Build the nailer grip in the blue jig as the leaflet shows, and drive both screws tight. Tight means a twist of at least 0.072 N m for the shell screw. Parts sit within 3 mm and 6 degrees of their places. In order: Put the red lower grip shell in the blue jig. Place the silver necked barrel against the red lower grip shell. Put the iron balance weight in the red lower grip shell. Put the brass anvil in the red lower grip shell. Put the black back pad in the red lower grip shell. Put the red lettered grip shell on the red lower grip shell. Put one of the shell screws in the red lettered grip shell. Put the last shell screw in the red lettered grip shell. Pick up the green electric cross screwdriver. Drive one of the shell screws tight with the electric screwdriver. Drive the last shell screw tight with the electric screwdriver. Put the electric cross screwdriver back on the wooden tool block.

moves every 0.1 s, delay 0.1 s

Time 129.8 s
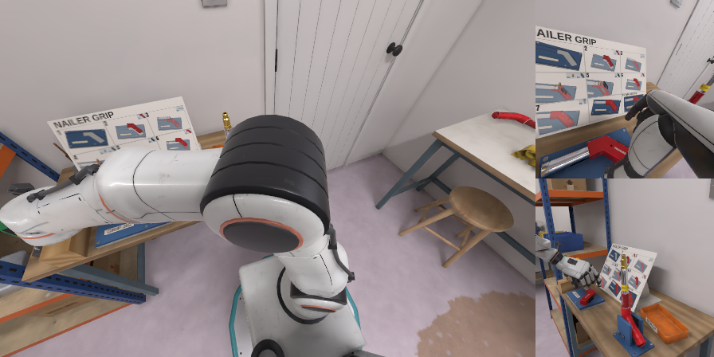C551 R394626332470593520535491593074t521499677i522627678m509562606r486557594l470555584e502534273

R521462490503486491500t500511500i500489498
R521463490503487491500t500510500i500488489
R519465490502488491500t500510500i501488481
R518467491501488492500t500509496i502489482
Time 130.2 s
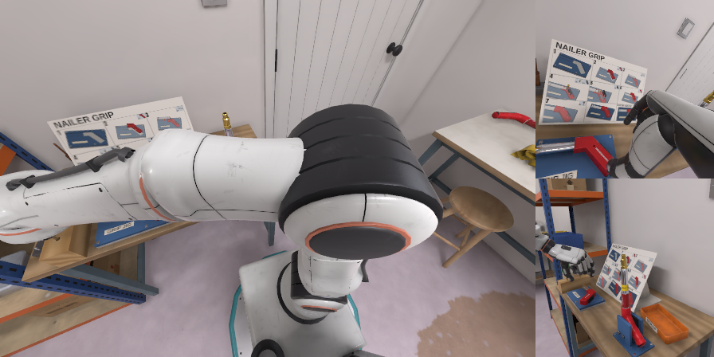C551 R403610328479596520514483598052t521513677i522610674m509562606r486557594l470555584e517531271

R516471493501490493500t500509491i502490491
R513477494501492494500t501510483i502490498
R507487497t501509482i501489500
Rt502511488i501494500
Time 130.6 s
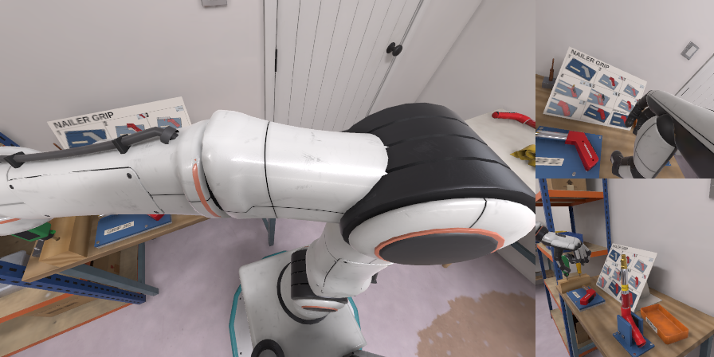C551 R409602325486597519495480598030t522527667i524595657m509562606r486557594l470555584e527535272

Rt501510495i500495500
R501500500500500500500t501508499
Rt501505499
Rt500503500
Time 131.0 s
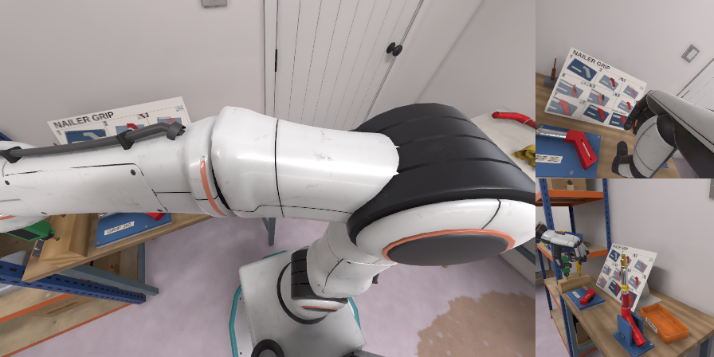C551 R410597324487597519495481598014t524540655i525587657m509562606r486557593l470555584e528530270

Rt500503500
Rt500504500
Rt500500499i500499499 B500504500
Rt501502499i501496498m500500498r500500499l500500499 B499514500
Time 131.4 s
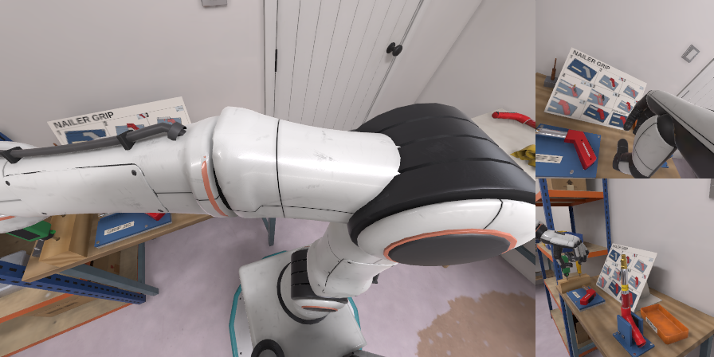C551 R410601325487597519494480598009t524544655i525587657m509562606r486557593l470555584e528535272

Rt500502500i500500499m500499500r500500501l500500501 B497528500
Rt500502500i500498500m500499500r500501500l501500500 B495542500
Ri500501501m500500501r500500501l501500501 B495551500
Rt500501500 B495557500
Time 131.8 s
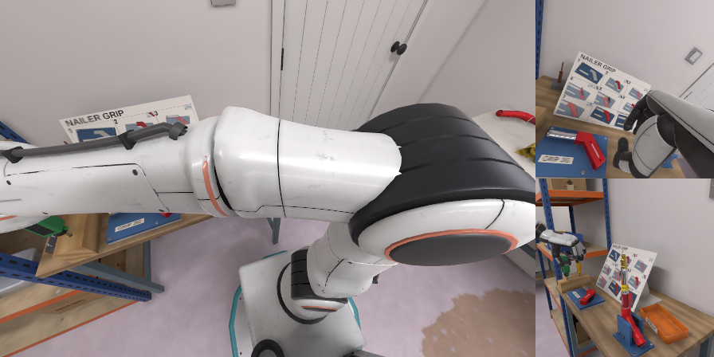C552 R406597323486597518495481598006t524546654i525586656m509561605r486557594l470555585e524530270

B494561500
B494560500
B494556499
B495546499
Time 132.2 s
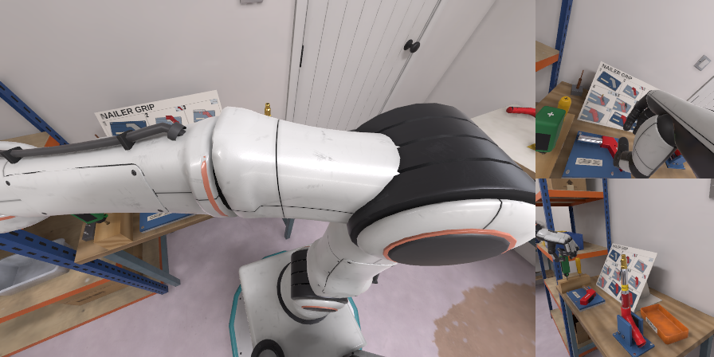C551 R408596324487597519495480598006t524547654i526586657m509562605r486557594l470555585e526530271

B497535500
B498523500
hold
hold
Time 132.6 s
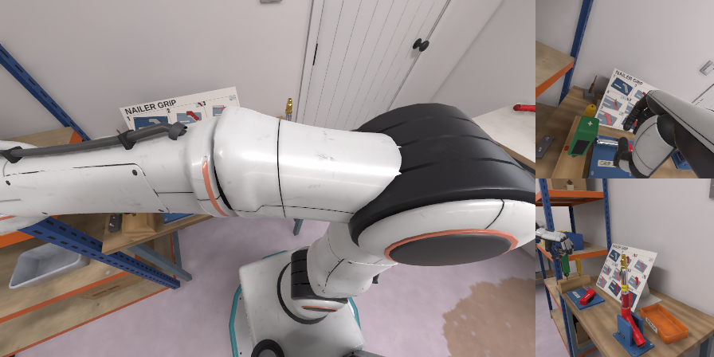C551 R412596326487597519494480598006t524547654i526586657m509562605r486557594l470555585e530529274

hold
hold
R498498500
R491491498500497498500
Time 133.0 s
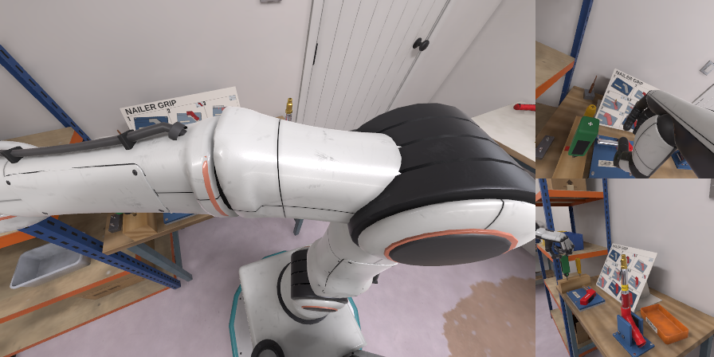C551 R412595327487597519494480598006t524547654i526586657m509562605r486557594l470555585e530529274

R481483496500494495500
R467481495500491493500
R457484494500488493500
R451494494500487492500
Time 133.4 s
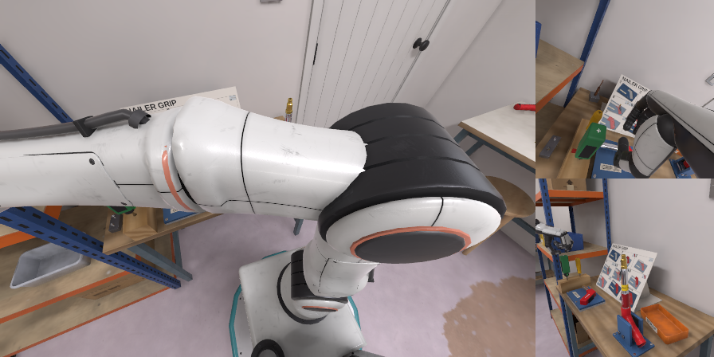C551 R404590325492598518485481597006t524547654i526586657m509562605r486557594l470555585e522529274

R450504495500487493500
R451517496499487493500
R457525497499487494500
R465535497499488495500
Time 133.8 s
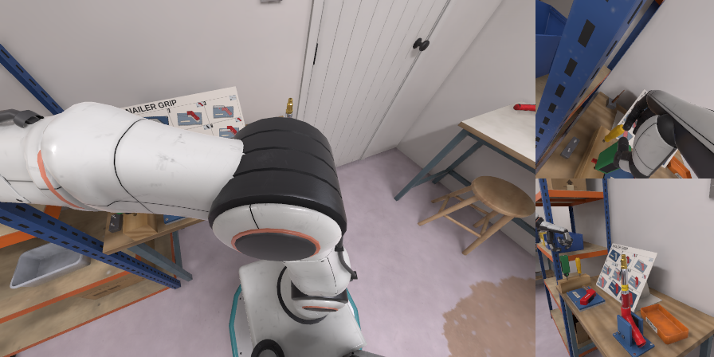C551 R383591322502599517465485592006t524547654i526586657m509562605r486557594l470555585e502534276

R472542497499488495500
R481547497498489496500
R489550498498491497500
R497547499499494499500
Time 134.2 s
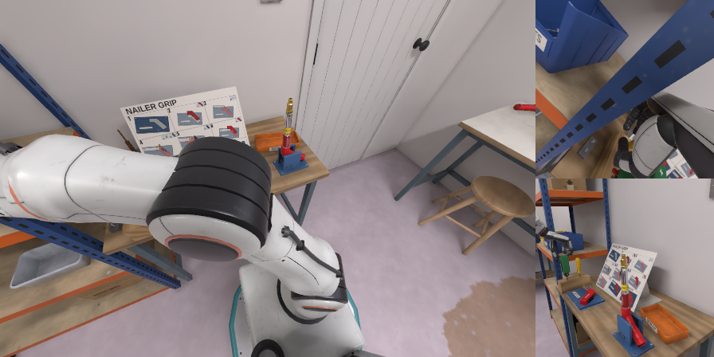C551 R370609321510598516448492585006t524547654i526586657m509562605r486557594l470555585e489539277

R500543499
R501534499
R502528500
R502521500
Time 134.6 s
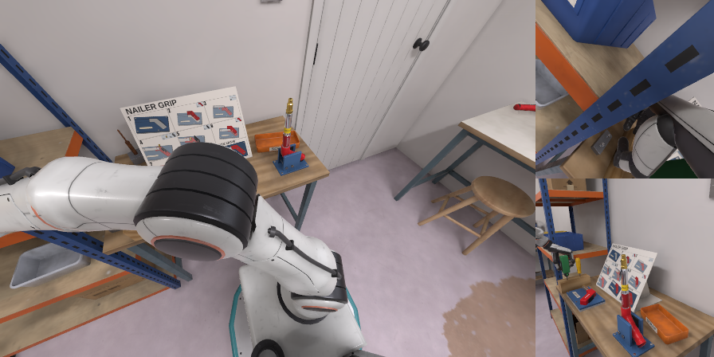C551 R369628320511598515443493582006t524547654i526586657m509562605r486557594l470555585e486541278

R502517500
R501509500
hold
hold
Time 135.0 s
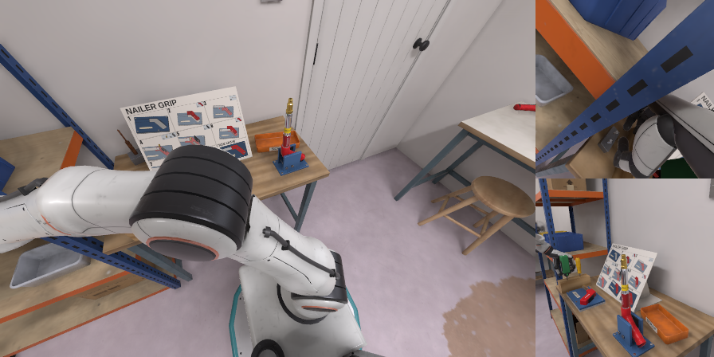C551 R369635320510598515444493582006t524547654i526586657m509562605r486557594l470555585e484542278

hold
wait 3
R501507499
R501514498
R501517498
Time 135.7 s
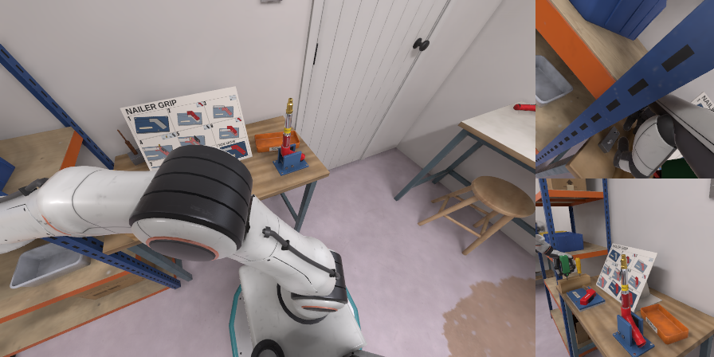C551 R369636320510598515444493582006t524547654i526586657m509562605r486557594l470555585e484542278

R501515498
R501513499
R501510500
R501508500
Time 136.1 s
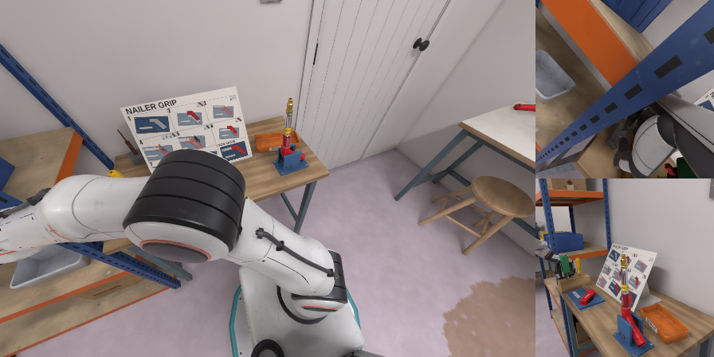C551 R369643320510598515443493582006t524547654i526586657m509562605r486557594l470555585e482543278

R501506500
R501503500
hold
hold
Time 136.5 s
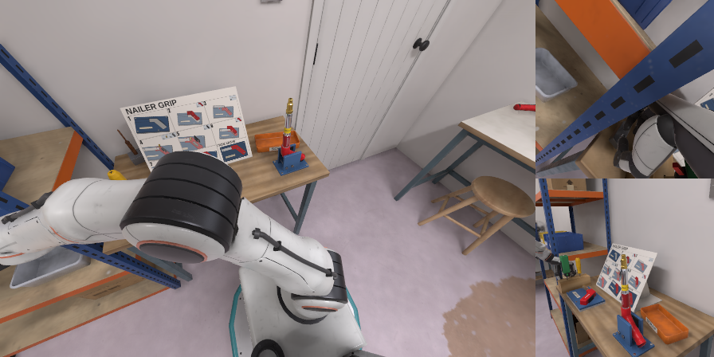C551 R369646320510598515444493582006t524547654i526586657m509562605r486557594l470555585e481544278

hold
Rt500505500i500495500
hold
Ri500495500
Rt500503501i501495500
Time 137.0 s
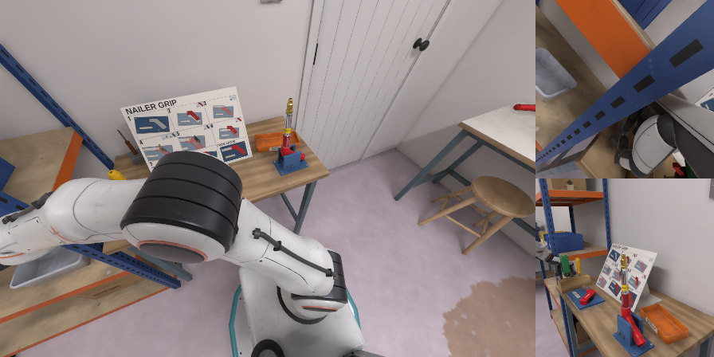C551 R369646320510598515444493582000t524551654i526582657m509562605r486557594l470555585e481544278

Ri501494500
Rt500503500i501494500
Rt500504499
Rt500500499i500499499
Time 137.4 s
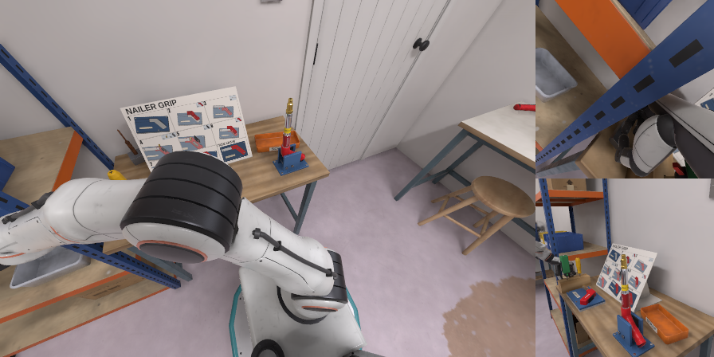C551 R369646320510598515444493582000t524553655i527576658m509562605r486557594l470555585e481544278

Rt500502498i500497497m500500498r500500498l500500498
Rt500503498i500496497m500499495r500500496l500500496
Rr500500496
Rm500500495r500500496l501501496
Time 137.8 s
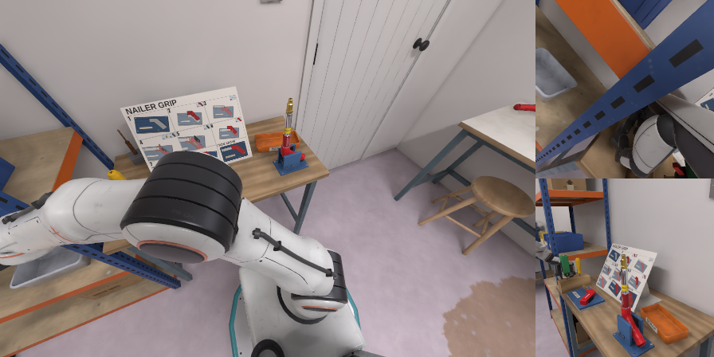C551 R369646320510598515444493582000t524553655i526576657m509561602r486557591l470555582e481544278

Rm500500495r500500496l501501496
Rr500500496
Rm500501497r500501497l500501498
R501497500
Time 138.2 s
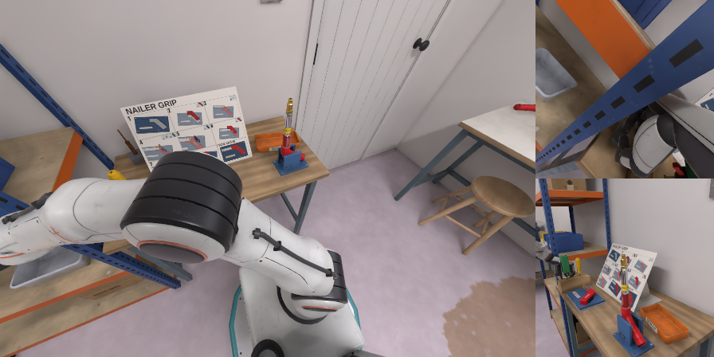C551 R369646320510598515444493582000t524553655i526576657m509561596r486557586l470556578e481544278

R501493500i501497499m500501498r499502498l500501499
R501488500
R501484500
R501478500
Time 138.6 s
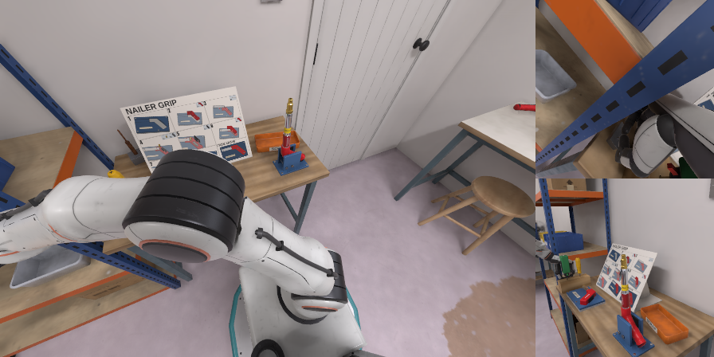C551 R369643320510598515444493582000t524553655i527576657m509563594r486558584l469558576e482543278

R501470500
R500461500
R501452501
R502448503
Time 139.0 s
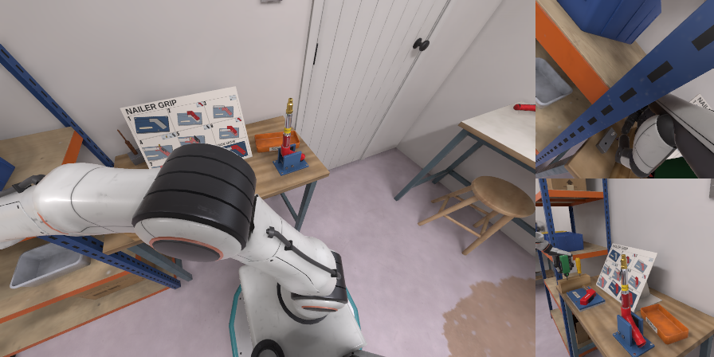C551 R369629320509598515444493582000t524553655i527576657m509562594r486558584l469558576e486541277

R504446507500498499500
R507449512499496499500
R511451517499495500500
R517453521500494500500
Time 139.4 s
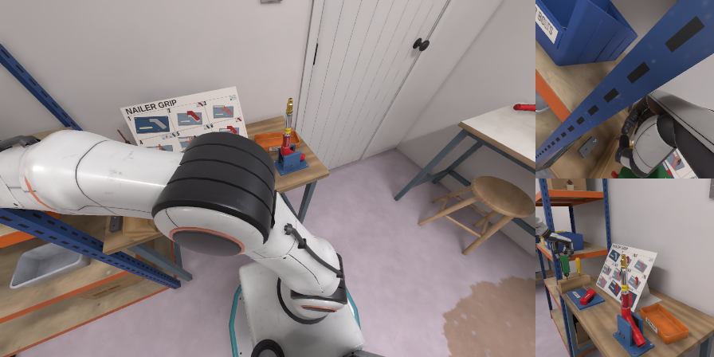C551 R371607324509598515440493580000t524553655i527576657m509562594r486558584l469558576e491538278

R525458522500493500500
R534468523499492500500
R544481522499491500500
R549496519500491500500
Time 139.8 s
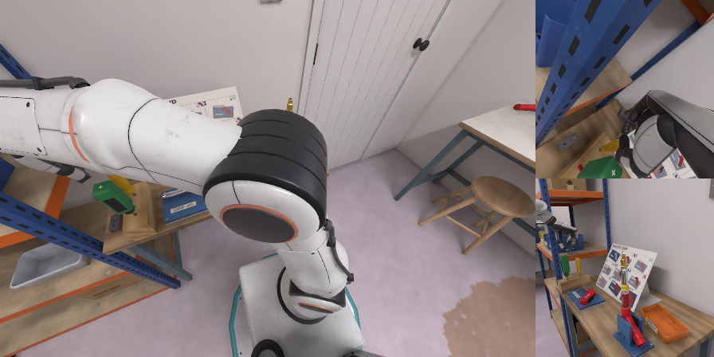C551 R383591333508599515432494573000t524553655i527576657m509562594r486558584l469558576e503533280

R551507515500492501500
R550516512500493500500
R550521510500493500500
R548525508500493500500
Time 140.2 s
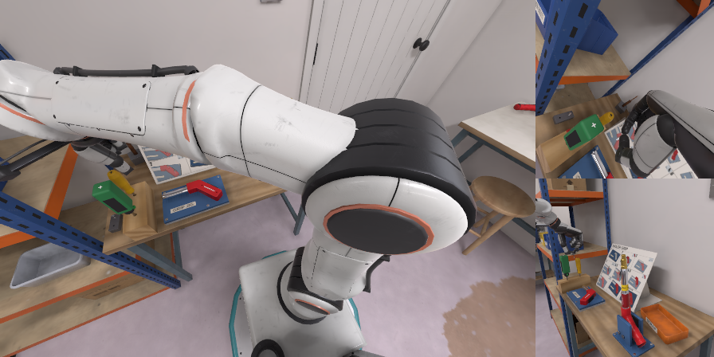C551 R403595340505599516423493563000t524553655i527576657m509562594r486558584l469558576e524529276

R546527507500494499500
R545529506500494499500
R544530506500494499500
R544531506500494500500
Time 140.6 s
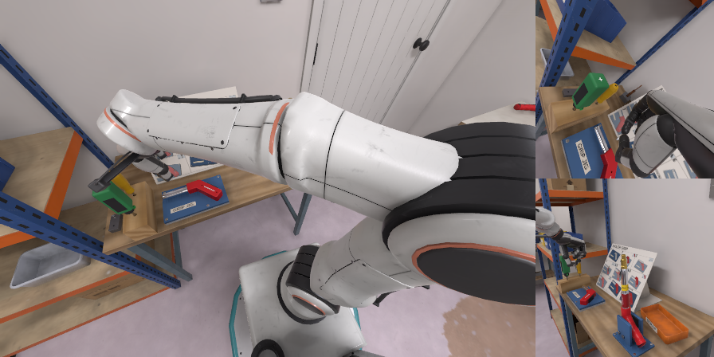C551 R423608343503598517417493555000t524553655i527576657m509562594r486558584l469558576e539529269

R543532506500494500500
R542532507500494500500
R541531507500494499500
R537526508500493499500t502504498r500501499
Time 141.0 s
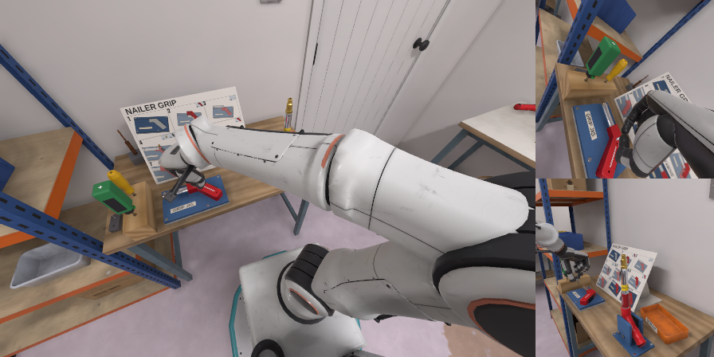C551 R441622346501598518412492547000t524553655i527576657m509562594r486558584l469558576e547532260

R532521510500492499500
R525517511500493500500
R515518507500496500500
R507518504500498499500
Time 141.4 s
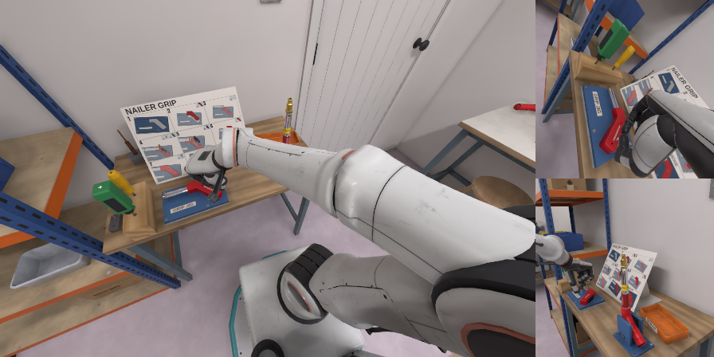C551 R453631350499598518408492538000t525553655i527576657m509562594r486559584l469558576e546532254

R502511502
hold
hold
hold
